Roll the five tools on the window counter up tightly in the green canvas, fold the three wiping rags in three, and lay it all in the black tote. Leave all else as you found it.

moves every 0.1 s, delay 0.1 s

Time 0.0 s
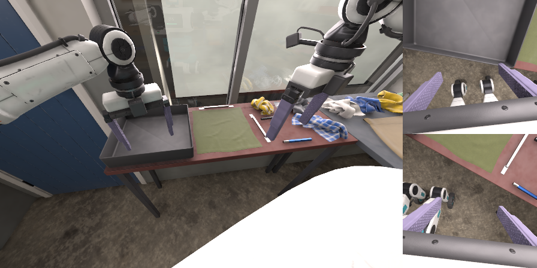C545 R564568318500600500589500546128e626512277 L460584324500600500589500546128e414530265 E472545

hold
E490509
E465530
E436555
E417571
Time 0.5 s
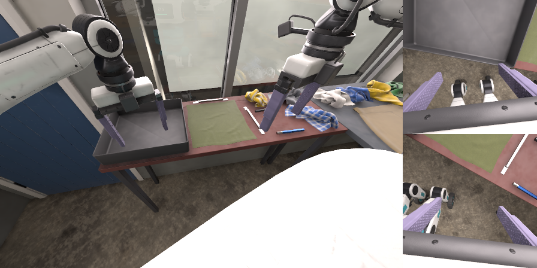C549 R557566324500600500585500552128e621511287 L452583321500600500585500553128e412528259 E468549

E419569
E443549
hold
hold
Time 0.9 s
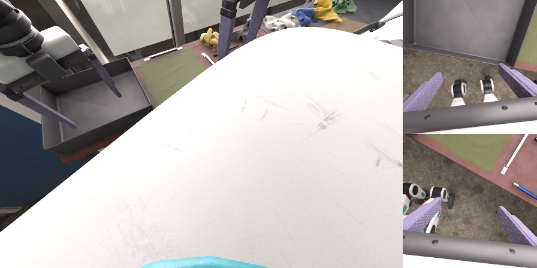C564 R524561341500600500565500576128e597506326 L426578305500600500565500576128e407523234 E450565

hold
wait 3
E499499
E498486
E494459
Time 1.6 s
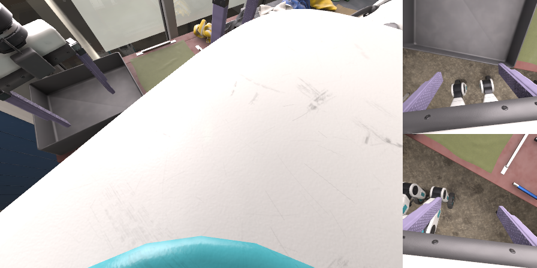C565 R522561342500600500563500578128e595505329 L425577304500600500563500578128e407523232 E448566

E489426
E485398
E484385
E485390
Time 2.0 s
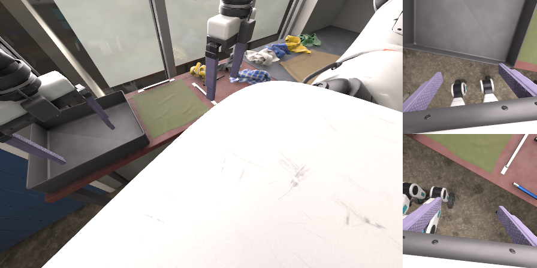C551 R518566338500600500560500580128e591510328 L422582297500600500560500580128e407527224 E446551

E488413
E492447
hold
hold
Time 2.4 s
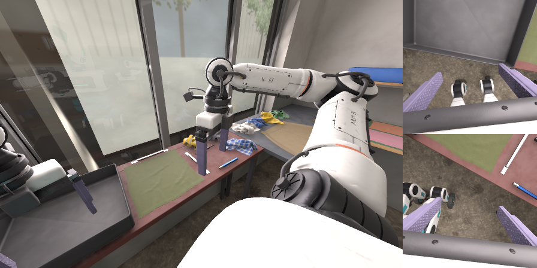C527 R512575335500600500555500583128e586520329 L418592289500600500555500583128e407537216 E443528

hold
hold
hold
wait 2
B500500495
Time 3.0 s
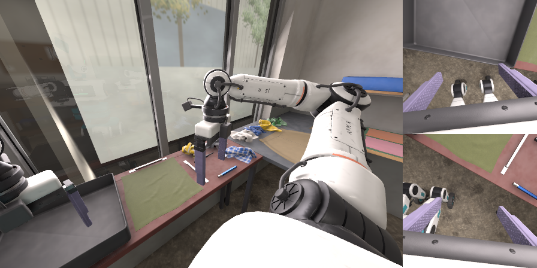C525 R511576335500600500555500584128e585521330 L418592288500600500555500584128e407538215 E443526

B500500487
B500500478
R501500500 B500500470
L501500501 B500500462
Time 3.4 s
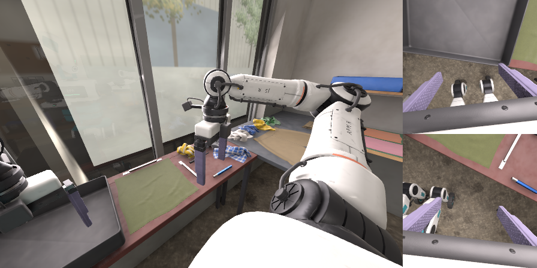C525 R511576335500600500555500584128e584521331 L418592288500600500555500584128e407538214 E443526

B500500454
B500500447
R501500500 B500500441
B500500435
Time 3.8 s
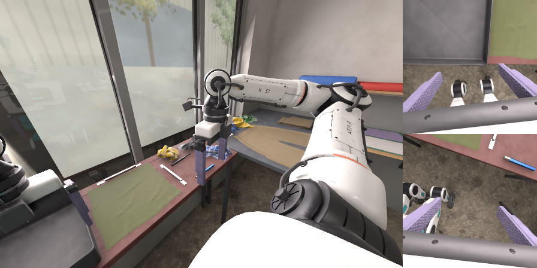C525 R511576335500600500555500584128e583521331 L418592288500600500555500584128e408538213 E443526

B500500430
B500500426
B500500423
B500500421
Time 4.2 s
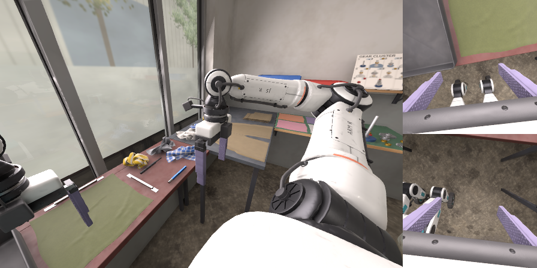C525 R511576335500600500555500584128e582521331 L418592288500600500555500584128e408538212 E443526

B500500420
R501500500 L500500501 B500500420
B500500420
B500500421
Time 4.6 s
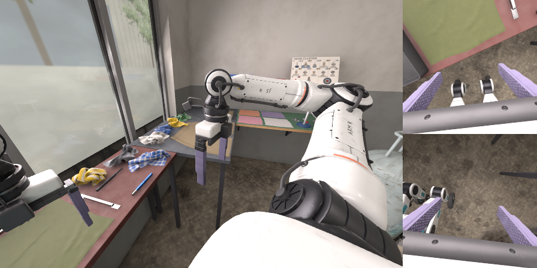C525 R511576335500600500555500584128e582521331 L418592289500600500555500584128e408538212 E443526

R500500500 B500500423
B500500427
B500500431
L500500499 B500500436
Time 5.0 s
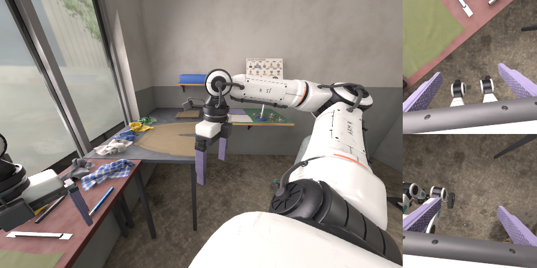C525 R511576335500600500555500584128e582521331 L418592289500600500555501584128e408538213 E443526

B500500442
B500500449
R499500500 B500500456
B500500463
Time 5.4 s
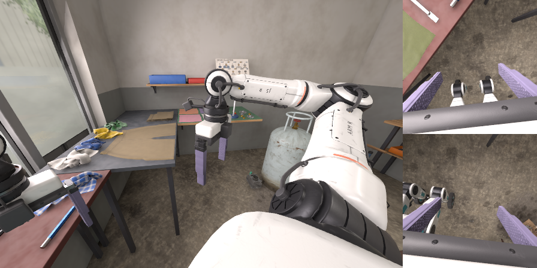C525 R511576335500600500555500584128e584521330 L418592289499600500555501584128e408538214 E443526

B500500471
B500500479
L499500499 B500500488
R499500500 B501500496
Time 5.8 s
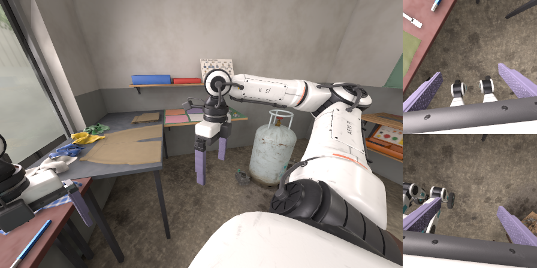C525 R511576335500600500555500584128e585521330 L418592288499600500555501584128e408538215 E443526

B508500500
B519500500
B532500500
B542500500
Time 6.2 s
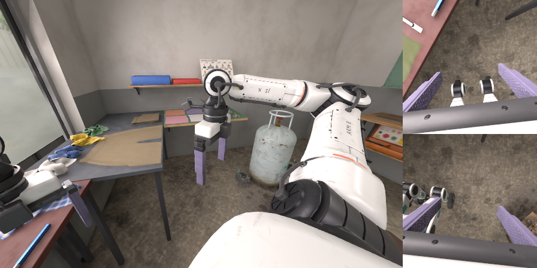C525 R511576336500600500555500584128e586521329 L418592288499600500555500584128e408538214 E443526

B551500500
B558500500
B562500500
B564500500
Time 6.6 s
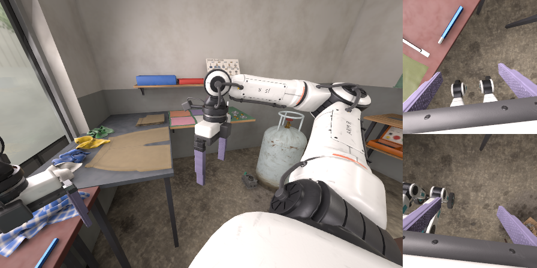C525 R511576335500600500555500584128e588521328 L418592288499600500555500584128e410538213 E443526

B563500501
B561500501
B556500500
B549500500
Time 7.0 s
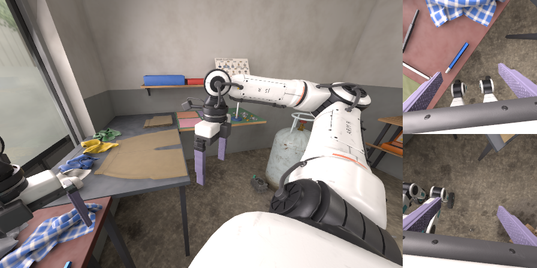C525 R511576335500600500555500584128e588521328 L418592288500600500555500584128e410538213 E443526

B539500500
L501499499 B529500500
B518500500
B507500501
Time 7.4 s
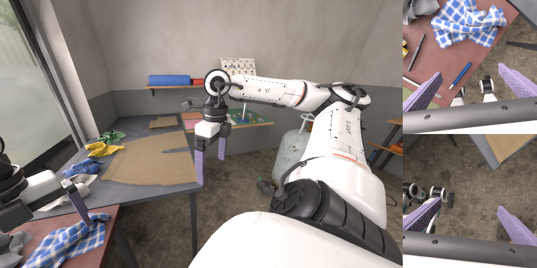C525 R511576335500600500555500584128e586521329 L418592288500600500555500584128e409538214 E443526

B500500507
B498500516
B499500528
R498500500 B501500539
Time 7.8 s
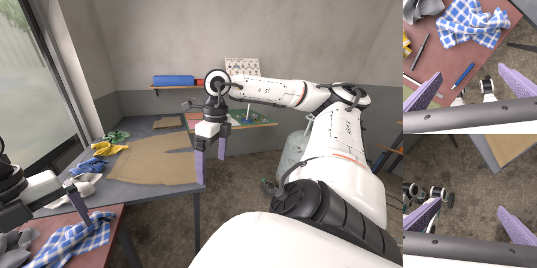C525 R511576335500600500555500584128e586521329 L418592288499600500555500584128e407538216 E443526

L499500499 B501500548
L499500499 B501500556
B500500564
R499500500 B500500570
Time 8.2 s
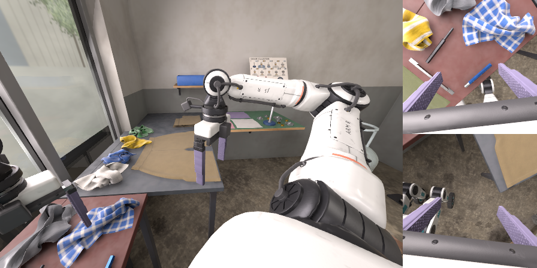C525 R511576335500600500555500584128e587521328 L418592288499600500555500584128e407538217 E443526

B500500574
L500500499 B500500576
B500500577
B500500576
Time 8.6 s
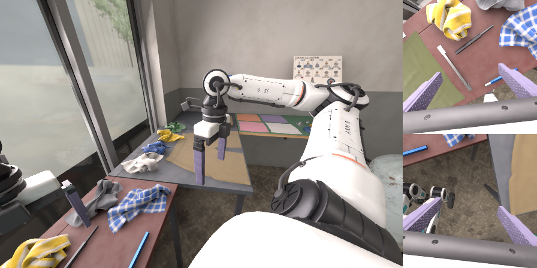C525 R511576335500600500555500584128e588520328 L418592288500600500555500584128e407538218 E443526

B500500574
B500500570
B500500565
B500500558
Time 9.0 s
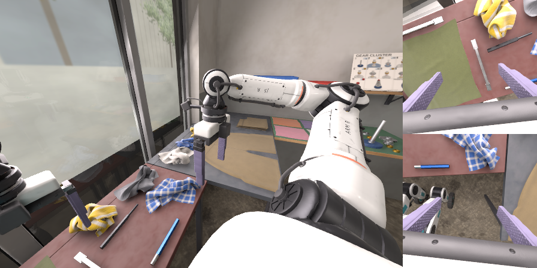C525 R511576335500600500555500584128e587520328 L418592288500600500555500584128e407538217 E443526

L500500501 B500500549
B500500540
R501500500 B500500530
B500500519
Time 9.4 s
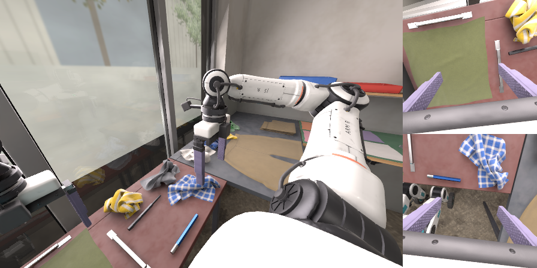C525 R511576335500600500555500584128e586520329 L418592288500600500555500584128e407538216 E443526

L501500501 B500500508
R501500500
hold
hold
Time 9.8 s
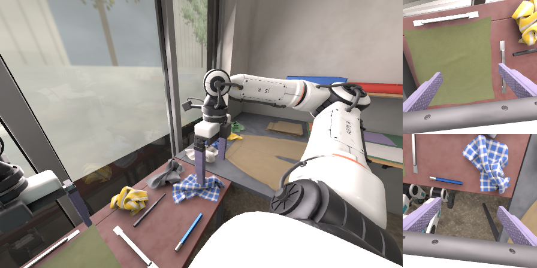C525 R511576335500600500555500584128e585521330 L418592288500600500555500584128e407538215 E443526

hold
E502501
E516508
E544523
E578542
